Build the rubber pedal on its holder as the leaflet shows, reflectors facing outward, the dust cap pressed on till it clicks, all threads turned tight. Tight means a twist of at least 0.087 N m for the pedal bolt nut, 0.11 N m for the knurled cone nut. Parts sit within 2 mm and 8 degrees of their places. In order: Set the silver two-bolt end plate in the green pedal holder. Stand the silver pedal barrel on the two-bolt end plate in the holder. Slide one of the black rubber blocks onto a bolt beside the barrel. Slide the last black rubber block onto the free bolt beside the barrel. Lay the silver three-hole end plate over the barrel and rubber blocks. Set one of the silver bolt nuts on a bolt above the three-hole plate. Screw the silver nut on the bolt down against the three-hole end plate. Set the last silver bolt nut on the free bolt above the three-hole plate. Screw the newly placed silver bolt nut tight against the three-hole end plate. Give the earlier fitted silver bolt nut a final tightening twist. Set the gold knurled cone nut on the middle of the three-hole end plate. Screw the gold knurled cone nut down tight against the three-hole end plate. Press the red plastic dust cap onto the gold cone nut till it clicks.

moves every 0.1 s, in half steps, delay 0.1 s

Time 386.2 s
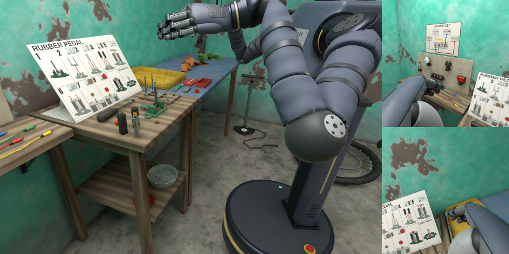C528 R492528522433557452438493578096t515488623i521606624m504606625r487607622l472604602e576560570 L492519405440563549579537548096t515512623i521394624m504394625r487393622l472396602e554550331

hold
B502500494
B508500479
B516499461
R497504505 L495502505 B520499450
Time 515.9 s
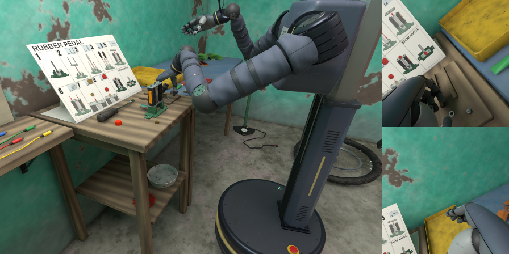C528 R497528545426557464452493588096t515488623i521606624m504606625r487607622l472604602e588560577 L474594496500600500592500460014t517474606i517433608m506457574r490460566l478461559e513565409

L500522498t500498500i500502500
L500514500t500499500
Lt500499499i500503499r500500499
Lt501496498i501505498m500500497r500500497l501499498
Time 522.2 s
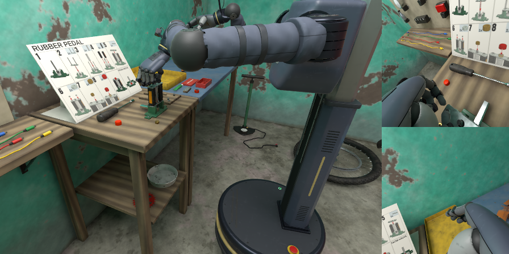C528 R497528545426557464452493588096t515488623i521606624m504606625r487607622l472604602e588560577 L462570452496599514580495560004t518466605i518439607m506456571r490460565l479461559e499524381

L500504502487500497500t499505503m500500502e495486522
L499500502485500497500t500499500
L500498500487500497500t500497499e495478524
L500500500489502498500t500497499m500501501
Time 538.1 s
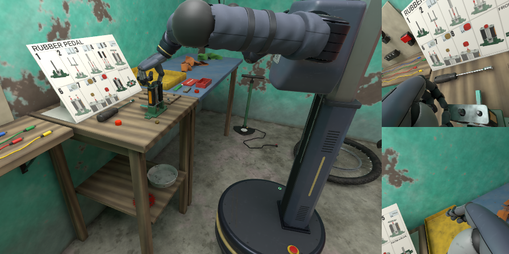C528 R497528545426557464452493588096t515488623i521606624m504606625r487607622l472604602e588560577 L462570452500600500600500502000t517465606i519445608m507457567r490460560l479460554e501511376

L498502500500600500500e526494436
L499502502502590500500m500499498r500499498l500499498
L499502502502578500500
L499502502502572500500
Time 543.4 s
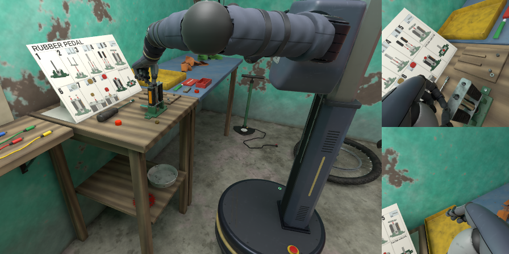C528 R497528545426557464452493588096t515488623i521606624m504606625r487607622l472604602e588560577 L461570453500600499556499417000t517465606i519445608m506456563r490459557l478459551e506511361

L500500502502568500500
L500502502502552500500r499498499
L500502500500534500500
hold
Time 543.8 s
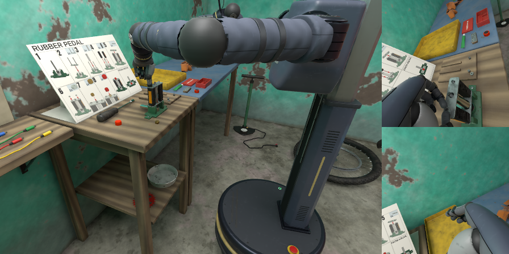C528 R497528545426557464452493588096t515488623i521606624m504606625r487607622l472604602e588560577 L461570453501600500516500401000t518465606i519445607m506455563r490457556l478458551e505517362

L500500500500504500500
hold
hold
L500502500500496500500t501497499i501503499
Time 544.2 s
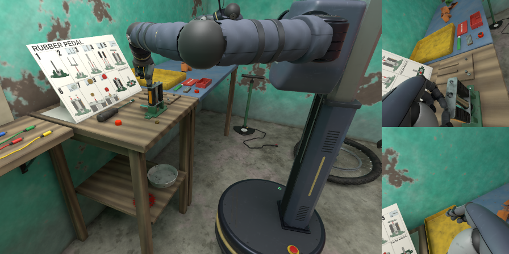C528 R497528545426557464452493588096t515488623i521606624m504606625r487607622l472604602e588560577 L461570453501600500512500401000t517465606i519445607m506455563r490457556l478458551e505518363

L500502498500488500500t500499500i500501500
L500502498500466500500t500501500i500499500
L500502498498444500500t500503501i499497500
L501502496498434500500t500504500i499496500
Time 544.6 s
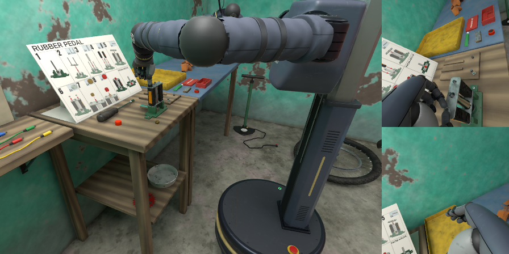C528 R497528545426557464452493588096t515488623i521606624m504606625r487607622l472604602e588560577 L461571453501600500530499405001t517466606i519444607m506455563r490457556l478458551e505517362

L501498498500430500500
L501498498500426500500t500500499i500499500
L502498500500420502500t500499500i500498500m500501505r500501502l500501501
L502500500500416502500m500500506r500502506l501502505
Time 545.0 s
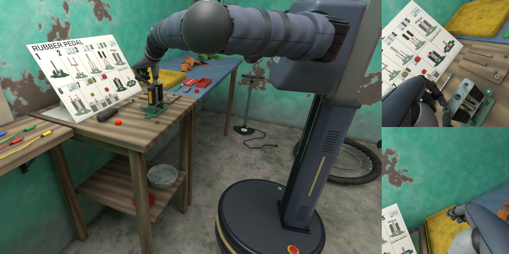C528 R497528545426557464452493588096t515488623i521606624m504606625r487607622l472604602e588560577 L461571452501600499575499434005t517469606i518441608m506455563r490457556l478458551e506511361

L501500498500410500500m500500506r500502504l500501504
L501500498500406500500m500500506r500503504l500501503
L502498500498404500500m500500502r500502504l501502503
L502500500498406499500m500500502e477498582
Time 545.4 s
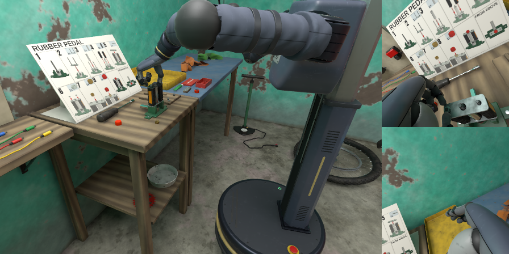C528 R497528545426557465452493588096t515488623i521606624m504606625r487607622l472604602e588560577 L462571452500600501600500497005t517468606i518439608m506456571r490460561l478460555e503511370

L504502501498416499500m500500502l501501502
L504500501498430500500r500499502l500500501
L504500499500452498500m500500502l500499501
L502500500500472498500
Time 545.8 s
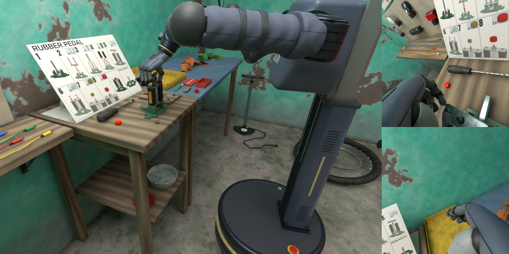C528 R497528545426557464452493588096t515488623i521606624m504606625r487607622l472604602e588560577 L462570452500600500585500553005t517468606i518439608m506456573r490460565l479462558e499511385

L500502500498486500500l500499501
Lr500500501
L502500500
hold
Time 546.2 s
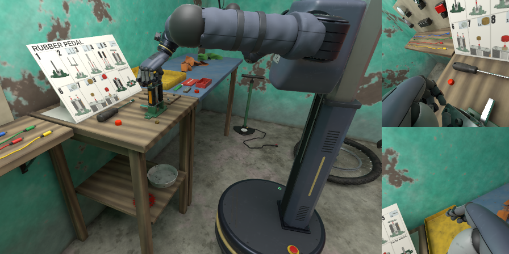C528 R497528545426557464452493588096t515488623i521606624m504606625r487607622l472604602e588560577 L462571452500600500580500560005t517468606i518439608m506456574r490460566l478461559e498512389

Lt500495500i500505500
L500500498500502498500e501494496
L500502498i500505500e501494496
L500502498500502500500t500503500i500505500e501494496
Lt500501499i500501499e501496496
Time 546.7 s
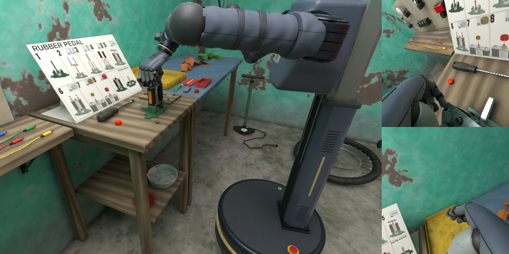C528 R497528545426557464452493588096t515488623i521606624m504606625r487607622l472604602e588560577 L463571452500600500580500559000t517465606i518443608m506456574r490460566l478461559e498512389

L500502498500502500500t501498498i501502498m500500498r500500498l501500499
L500500500500504500500t501495498i501502498m500500497r500500497l501500497
L500500500500506500500i500503499m500500497r500500497
L498500500500516500500t500496499i500504499m500500497r500500497l501500497
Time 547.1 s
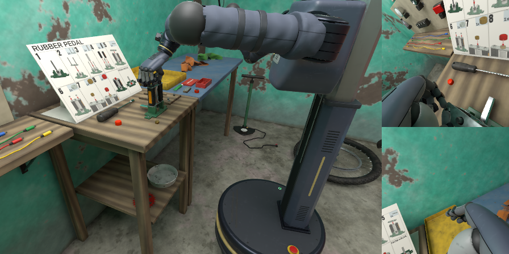C528 R497528545426557464452493588096t515488623i521606624m504606625r487607622l472604602e588560577 L463571452500600500582500558000t518465605i519444607m507456572r490460564l479461558e498511388

L498500499500542500500m500500497r500500497
L498502499500568500500t500495498m500500497r500500497l500499498
L496502501502592500500i501504498m500500497r500500497l500500498e519496417
L496502501502606500500
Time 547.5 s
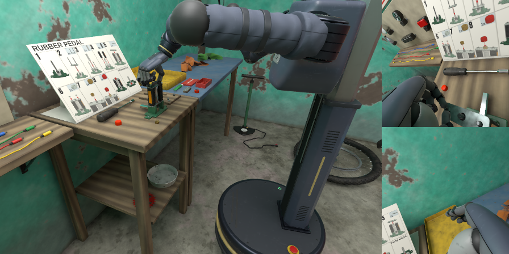C528 R497528545426557464452493588096t515488623i521606624m504606625r487607622l472604602e588560577 L462571452500600499595500530000t518465606i519445608m507456569r490460561l479460555e499511380

L498502500500606500500m500500497r500499497l500499498
L499502502500600500500e526494436
L499500504502588500500m500500497l500499498
L499500504502578500500
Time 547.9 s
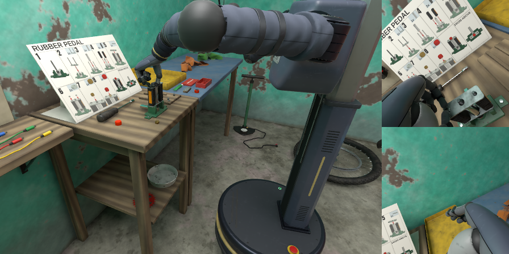C528 R497528545426557464452493588096t515488623i521606624m504606625r487607622l472604602e588560577 L461571452500600499585499447000t517465606i519444608m507456565r490459557l478459552e506510362

L499500502502574500500t501496499m500499498r500499499l500499499
L499500502502572500500
L499500502500572500500
L500502502500566500500i501505497r499498499
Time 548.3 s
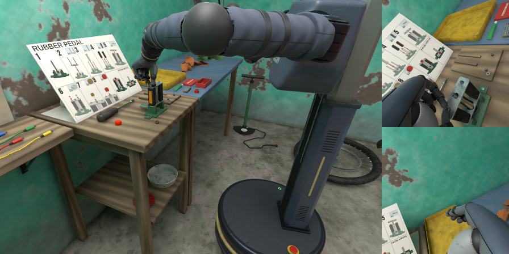C528 R497528545426557464452493588096t515488623i521606624m504606625r487607622l472604602e588560577 L461571453501600499550499413000t518465606i519444608m507455563r490459556l478458551e506512360

L502502501502550500500
L502502500502532500500
hold
L500500500498504500500
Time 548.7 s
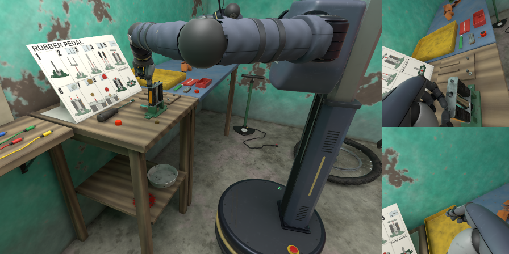C528 R497528545426557464452493588096t515488623i521606624m504606625r487607622l472604602e588560577 L461571453501600500513500401000t518465606i519444608m507455562r490457556l478458551e505518363

hold
hold
L501502498500494500500t500497499i500503498
L501502498500486502500t500499500i500501500
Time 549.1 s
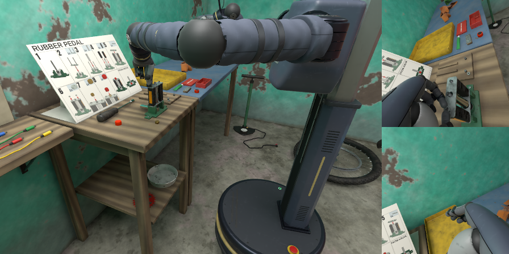C528 R497528545426557464452493588096t515488623i521606624m504606625r487607622l472604602e588560577 L461571453501600499512499401000t517465606i519444608m507455562r490457556l478458551e505518363

L500500498500468502500t500501500i500499500
L500500498500446500500t500503500i500497500
L501502496500434500500t501505502i500496500
L501500498500430500500t501503500
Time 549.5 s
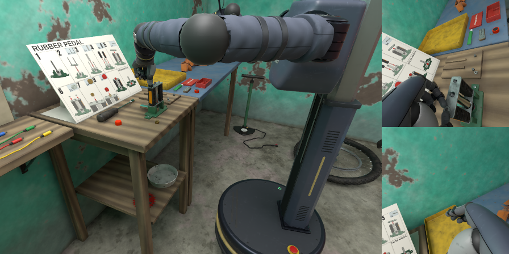C528 R497528545426557464452493588096t515488623i521606624m504606625r487607622l472604602e588560577 L461571453500600499542499409003t517467606i519442608m507455562r490457556l478458551e506513360

L502498500500426500500t500500499
L500498500500420500500t500499499i500498500m500501502r500501501l500501501
L500500498500416500500m500501506r500501502
L501500498500410500500i499499500m500502507r500502506l501502505
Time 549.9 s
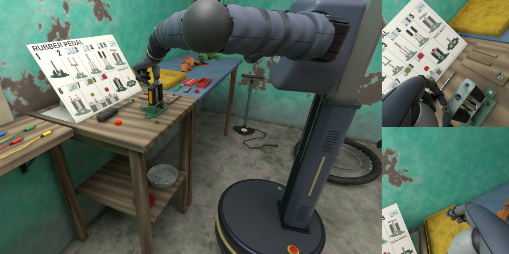C528 R497528545426557464452493588096t515488623i521606624m504606625r487607622l472604602e588560577 L462571452501600499580499440005t518468606i519440608m507455563r490457556l478458551e506510362

L502500500500406500500m500501507r500501504l501501503
L502498500498404500500m500500505l501501506
L502500500498406500500m500499504r501502503e477494584
L504502499498416500500
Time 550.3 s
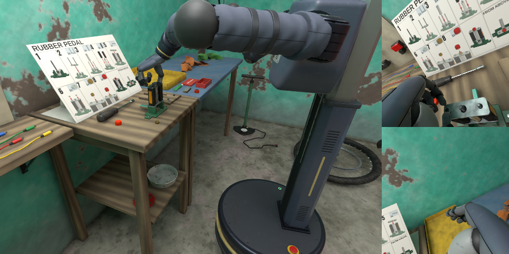C528 R497528545426557465452493588096t515488623i521606624m504606625r487607622l472604602e588560577 L462571452500600501600500506005t518468606i518438608m507457572r490459561l478460556e501511374

L504500499498430500500r500501503
L504500499498452499500t500500501l500500501
L502502500498472499500
L500502500500486498500r500499501
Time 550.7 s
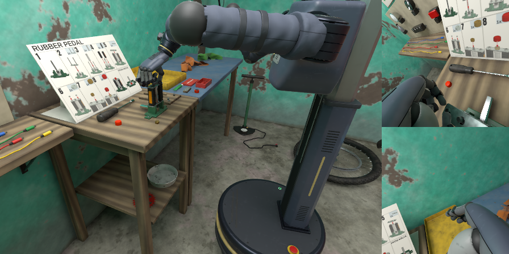C528 R497528545426557464453493588096t515488623i521606624m504606625r487607622l472604602e588560577 L462571452499600500584500555005t518468606i518438608m507456574r490461564l479461559e498511387

Lt500499500
hold
hold
Li501505500r500500501
L500500500500502500500t500500499
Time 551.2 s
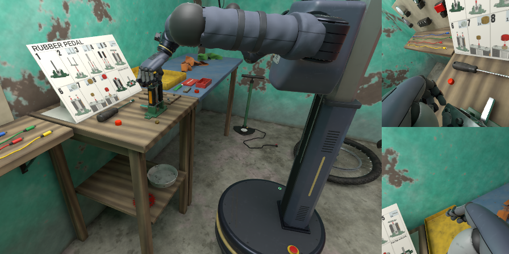C528 R497528545426557464452493588096t515488623i521606624m504606625r487607622l472604602e588560577 L462571452500600500580500560005t518468607i518438608m507456574r490460565l478461560e498512388

Li501506500
L500500498500502500500i500506500
Li500505499
L500500500500502500500t500498499i500501498r500500499
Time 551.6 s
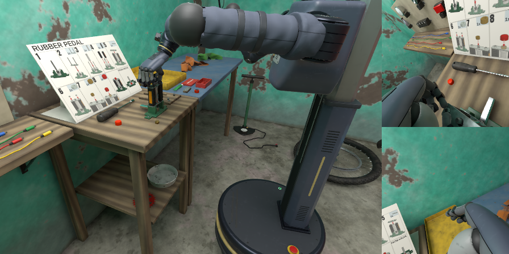C528 R497528545426557464452493588096t515488623i521606624m504606625r487607622l472604602e588560577 L462571452500600500581500559002t518468606i519446609m507456574r490460566l479461560e498512388

L500500500500506500500t501495498i501502497m500500497r500500497l500500498
L500500500500514500500i501503497l501500497
L498500500500538500500t500496499i501504498m500500497r500500497
L498500500500566500500m500500497r500500497l501499497e511490442
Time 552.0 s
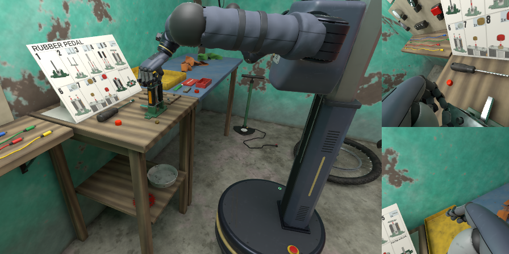C528 R497528545426557464452493588096t515488623i521606624m504606625r487607622l472604602e588560577 L462571452500600500584500554000t518466606i519445608m507456572r490460564l479461558e498512387

L498500499500592500500i501505498m500500497r500500497
L498502500500606500500m500500497r500500497l500500498e525494409
L498502500500606500500m500500497r500500497l500500498
L499502502502600500500e526496436
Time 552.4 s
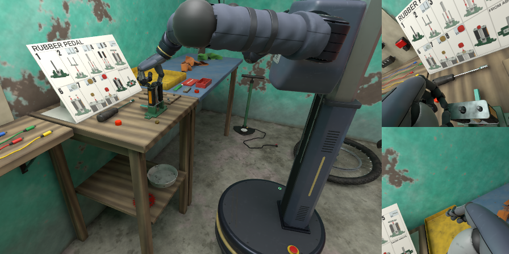C528 R497528545426557464452493588096t515488623i521606624m504606625r487607622l472604602e588560577 L462571452500600499598500483000t518466606i519445608m507456567r490460560l479460554e503510367

L499502502502590500500m500500497r500499498l500499498
L499500502502578500500
L499500502502572500500
L499502502502572500500m500499498r499499499l500499499
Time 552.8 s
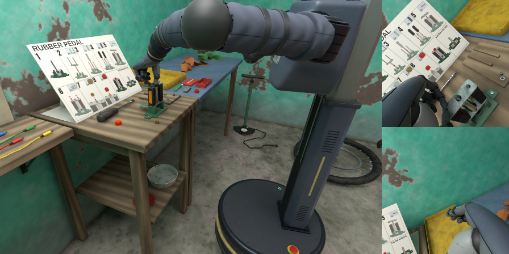C528 R497528545426557464452493588096t515488623i521606624m504606625r487607622l472604602e588560577 L461571452500600499572499431000t518465606i519445608m507456564r491460558l479459552e506510361

L500502502500572500500
L500502502500568498500
L500502502500552498500r500498499
L500502500502532500500
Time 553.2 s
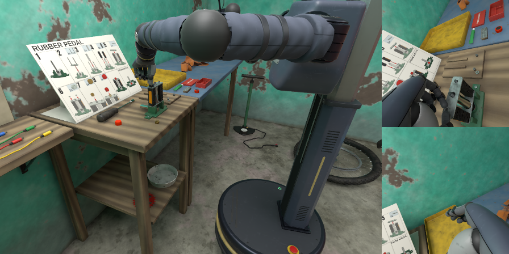C528 R497528545426557464452493588096t515488623i521606624m504606625r487607622l472604602e588560577 L461571453500600499527499404000t518465606i519445608m507455563r490459557l478458551e506515362

L502500500500516500500
hold
hold
hold
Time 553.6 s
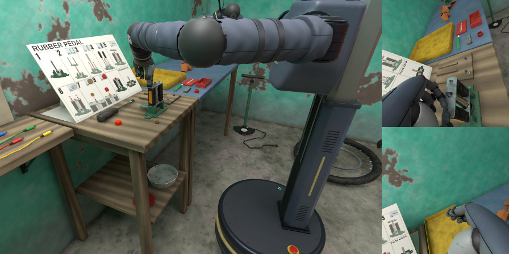C528 R497528545426557464452493588096t515488623i521606624m504606625r487607622l472604602e588560577 L461571453500600499512499401000t518465606i519445608m507455562r490457556l478458551e505518363

L500502498500496500500t500499500i500502499
L500502498500486500500t500501500i500499500
L500500498500466500500t500502500i500498500
L499500496500446500500t500503500i500497500
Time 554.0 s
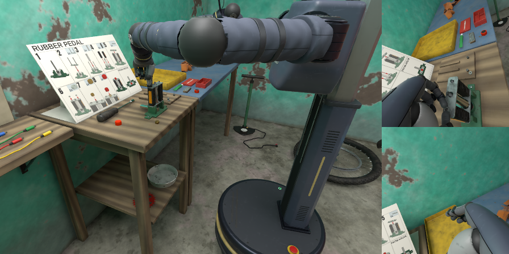C528 R497528545426557464452493588096t515488623i521606624m504606625r487607622l472604602e588560577 L461571453500600499520499402001t517466606i519444609m507455562r490457556l478458551e505517363

L501498496500434502500t500504500i500497500
L501498498500430502500t500501500
L502500500500426500500t500499500e498486507
L502500500500420500500i500499500m500500501
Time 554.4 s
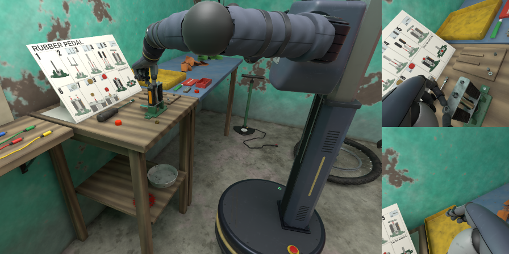C528 R497528545426557464452493588096t515488623i521606624m504606625r487607622l472604602e588560577 L461571452500600499565499424006t517469606i519441609m507455562r490457556l478458551e507511360

L500498500500416502500i499498500m500501502r500501502l500501501
L500500498500410502500m500501504
L502500500500406500500m500500506r500503503l501502505e476492563
L504500499500404500500i500500499m500500506r500501506l500501504
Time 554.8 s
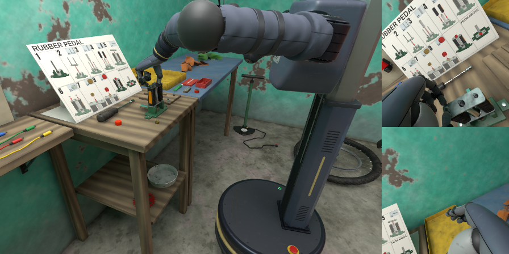C528 R497528545426557464452493588096t515488623i521606624m504606625r487607622l472604602e588560577 L462571452500600500598500479005t517468606i518439609m507456566r490458558l478459552e504511366

L504500499498406500500m500500505r500501505
L504500499498416499500t500500501m499501504r500500504l500500502e482504577
L502500500498430499500m499500503
L502502500500452500500i499500500r500500502l501500502
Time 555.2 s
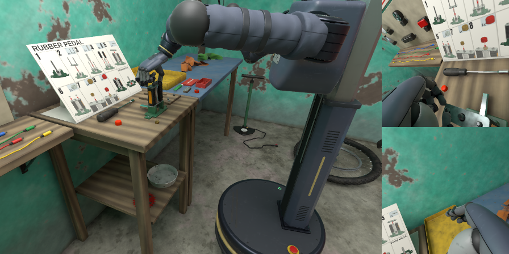C528 R497528545426557464452493588096t515488623i521606624m504606625r487607622l472604602e588560577 L462571452500600500590500543005t517468606i519439608m506457572r490460564l478460557e499511382

L504502499500472500500m500500501
L502500500498486499500
Ll500501501
hold
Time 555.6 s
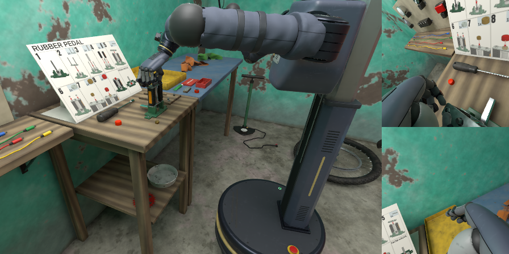C528 R497528545426557464452493588096t515488623i521606624m504606625r487607622l472604602e588560577 L462571452500600499580501560005t517468607i518439608m506457574r490460565l479460558e498512388

hold
L500500498502502500500t500495499i501505500r500500501
hold
L500502500500502500500t500501500i501505500
Lt500502500i500505500
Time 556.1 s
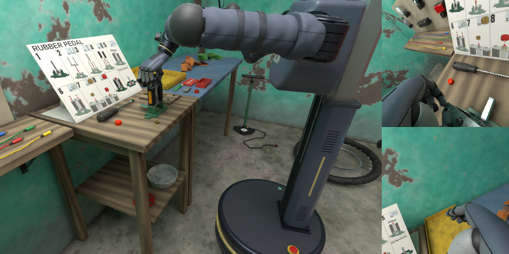C528 R497528545426557464452493588096t515488623i521606624m504606625r487607622l472604602e588560577 L462571452500600500580500559001t517466607i519442608m506457574r490460566l478461559e498512388

L500500498500502500500t500501500i500501500
L500500498500504500500t500497498i500501498m500500499r500500499
L500500500500506500500t501494497i501503497m500500497r500500497l501500497
L500500500500514500500
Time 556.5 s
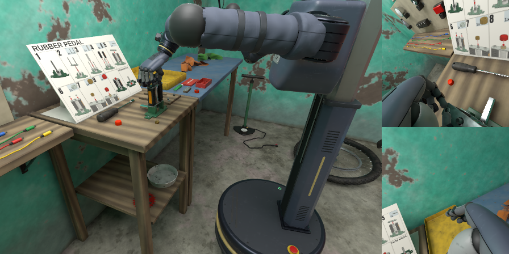C528 R497528545426557464452493588096t515488623i521606624m504606625r487607622l472604602e588560577 L462571452500600500582500558001t517467606i519444608m506457574r490460566l478461559e498512388

L498500500500538500500i500503499m500500497r500500497e505490470
L496500501500566500500t500496499i500504499m500500497r500500497l501499497
L498500500500590500500m500500497r500500497e518492422
L498502500502606500500m500500497r500500497l500499498
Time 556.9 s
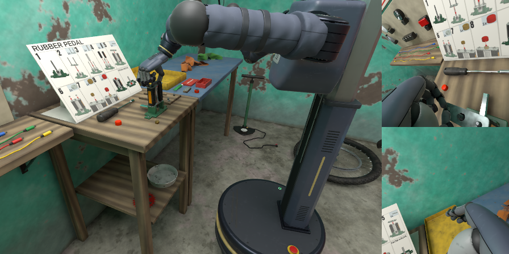C528 R497528545426557464452493588096t515488623i521606624m504606625r487607622l472604602e588560577 L462571452500600499595500532000t518465606i519444607m506457569r490460562l479461556e499511381

L498502500502606500500m500500497r500500497l500500498e529502415
L499502502500600500500e526492436
L499500504500590500500m500500497r500499498l500499498
L499500504502578500500
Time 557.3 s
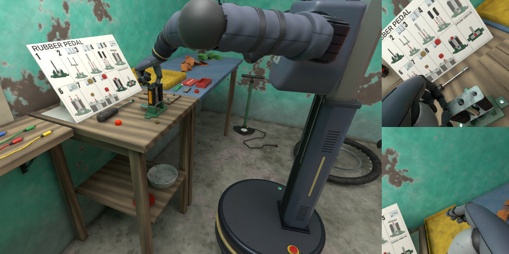C528 R497528545426557464452493588096t515488623i521606624m504606625r487607622l472604602e588560577 L461571452500600499590500455000t517465606i519445608m506457566r490460559l479460553e505509364

L499502502502572500500t501495498i501505497m500499498
L499502502500572500500r499499499l500499499
L499500502500572500500
L500500502500568500500
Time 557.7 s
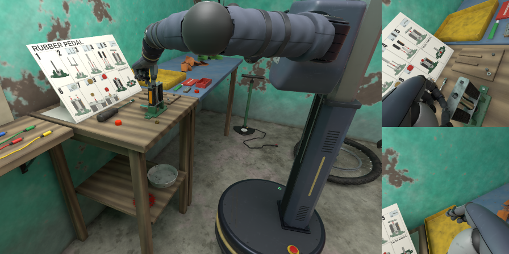C528 R497528545426557464452493588096t515488623i521606624m504606625r487607622l472604602e588560577 L461571453500600499551499414000t517465606i519444608m506456563r490459557l479459551e506512360

L500500500502552500500m500499500r500498499
L500500500502534500500
L502500500500516500500t501496499i501505498
Lt500498500i500503499m500501501r500500501l500501501
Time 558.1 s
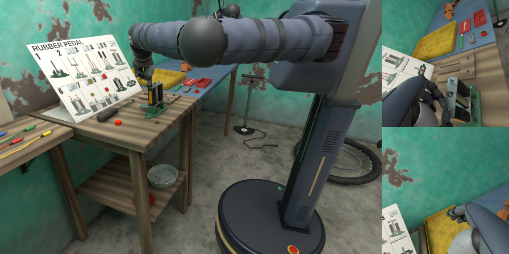C528 R497528545426557464452493588096t515488623i521606624m504606625r487607622l472604602e588560577 L461571453500600500513500401000t517465606i519445608m506455563r490457556l478458551e505518363

Lm500501503r500501503l501501503
L500502500t500498499m500501503
Ll500500501
L500502500500496500500t500499500i500501500m500500499r500500499l500500499
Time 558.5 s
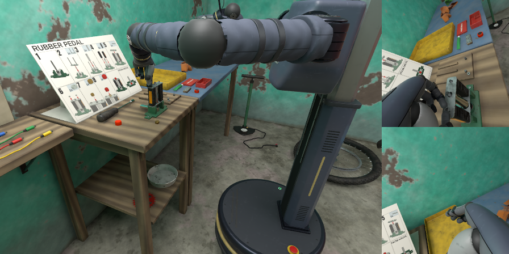C528 R497528545426557464452493588096t515488623i521606624m504606625r487607622l472604602e588560577 L461571453500600500512500401000t517465606i519445608m506456566r490458559l479459553e505518363

L500502498500486500500t500501500i500499500m500500498
L500500498500464502500t501503501i500497500r500500498l500500499
L500500498500444502500t500504501i499496499m500499499r500499499
L501498498500434500500i499497500
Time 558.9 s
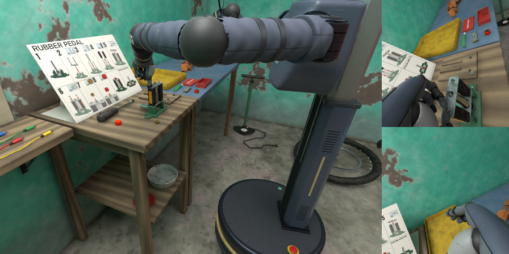C528 R497528545426557464452493588096t515488623i521606624m504606625r487607622l472604602e588560577 L461571453500600500525500403001t517466606i519443608m506456564r490458558l478459552e506516361

L501498498500430500500t500500499i500497500m500500501r500500501l500500501
L501500498500428500500t500499499i500498500m500501505r500502503
L501500498500422500500m500500506r500501503l501502503
L500498498500416500500m500500506l501502505
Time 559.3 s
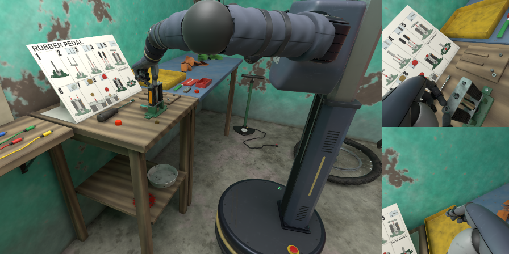C528 R497528545426557464452493588096t515488623i521606624m504606625r487607622l472604602e588560577 L461571452500600499570500429005t517468606i518439608m506456566r490458558l478459553e507511360

L500500498500410500500m500500505r500502504
L502500500500406500500m500501504l500500503
L504500499500404500500m500500502r500501503
L504500499498406500500m500500501r500500502l500500502e477498582
